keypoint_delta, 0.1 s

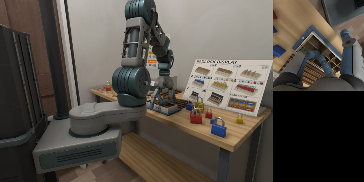R 145 284 844, -1 100 3, -62 -3 78, 0, tips 0 -7 156, 98 0 155, 0 8 156, -97 0 156. Base. Camera 1146, -1 24 97, 100 4 0

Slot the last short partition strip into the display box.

R500505500500500500500500500t500519487i500500500m500469476r500500500 B500500500
